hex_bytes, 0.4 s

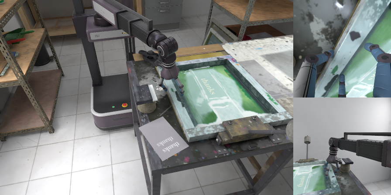R 116 650 783, 15 98 10, 97 -16 18, 98, tips 0 -31 149, 61 35 147, -60 35 146. Camera 678, -1 68 74, 100 2 0

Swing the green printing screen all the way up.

81680A73180A8027FB6A680080C7F9800800800800800800
